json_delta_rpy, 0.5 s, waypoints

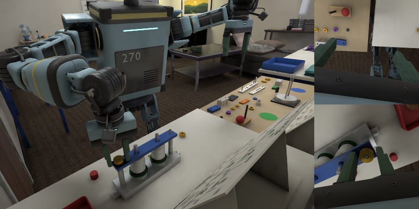R 525 -296 122, 0 1 -100, -10 -100 -1, 36. L 394 298 313, 0 0 -100, 0 -100 0, 110. Base. Camera 900 -379 462, -78 44 -45, 51 86 -4

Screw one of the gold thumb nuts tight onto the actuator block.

{"right": {"position": {"x": 0.2, "y": 0.2, "z": 0.2}, "rotation": {"roll": -0.1, "pitch": 0.1, "yaw": 0.0}, "grip": 0.00}, "left": {"position": {"x": 0.3, "y": 0.0, "z": -0.3}}, "base": {"forward": -0.1, "left": -0.2, "turn_left": 0.0}}
